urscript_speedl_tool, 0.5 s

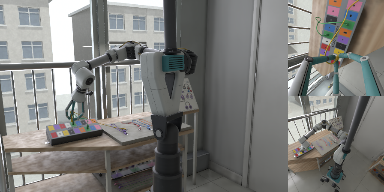R -429 377 1365, -42 84 34, 24 47 -85, 8, tips 0 -7 199, 14 8 199, -7 4 199. Base. Camera 533, 0 18 98, 100 1 0

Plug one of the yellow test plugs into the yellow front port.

speedl(in_tool([-0.020, 0.013, 0.083, 0.01, -0.04, 0.03]), a=5)
rq_move(255)
set_thumb([0.000, 0.000, 0.000])
set_index([0.000, 0.000, 0.000])
set_middle([0.000, 0.000, 0.000])
set_base([0.000, 0.000, 0.000])
